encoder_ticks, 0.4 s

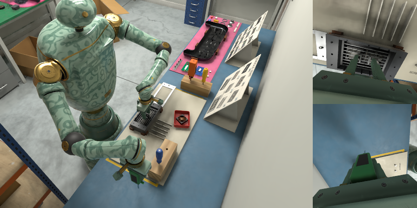R joints 62 32 -25 74 149 165 28, 563 -358 191, -1 0 -100, -100 1 1, 42. L joints 77 17 -97 103 99 -100 119, 387 25 52, 1 1 -100, -1 -100 -1, 38. Torso joints 337. Base. Camera 803 -659 1057, -30 59 -75, 89 46 1
2757,2411,1767,2890,3745,3923,2370,42,2924,2244,948,3220,3172,912,3400,38,337,0,0,2048

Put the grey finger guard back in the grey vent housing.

2759,2412,1766,2889,3745,3924,2369,32,2955,2238,958,3220,3212,897,3404,12,337,0,0,2048
